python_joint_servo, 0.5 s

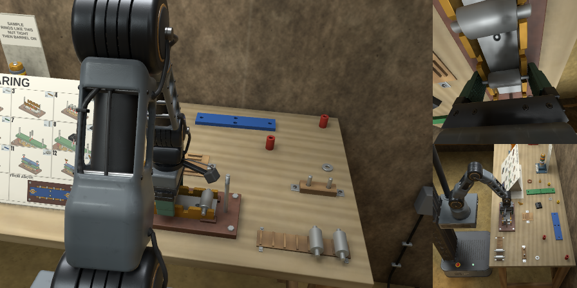R joints -3 26 125 -1 30 -86, 426 17 893, 0 -1 -100, -100 1 0, 80. Torso joints 526. Base. Camera -189 -148 1522, 80 8 -60, 13 -99 3
arm.servo_j([-0.048, 0.452, 2.174, -0.010, 0.519, -1.506])
arm.gripper.move(0.080)
torso.move(0.526)
base.move(0.000, 0.000, 0.000)

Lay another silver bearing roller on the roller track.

arm.servo_j([-0.044, 0.454, 2.179, -0.002, 0.507, -1.517])
arm.gripper.move(0.090)
